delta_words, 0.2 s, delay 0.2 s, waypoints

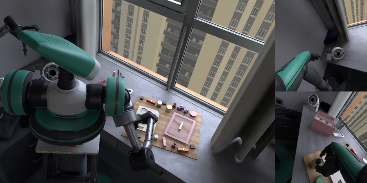R 111 1181 957, -17 98 -8, -44 0 90, 18, tips 15 24 124, 15 69 126, 6 44 75, -10 40 66, -21 39 59. L -529 777 1141, 0 100 0, 21 0 -98, 96, tips 15 12 123, 21 -106 124, 4 -106 125, -13 -107 122, -28 -104 102. Base. Camera 2046, 8 67 74, 99 -13 0

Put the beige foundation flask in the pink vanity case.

R down 8 away 1 tipaway 0 close 1t500500500i500500500m500500500r500499498l500500500 L right 0 tipaway 0 B500500500
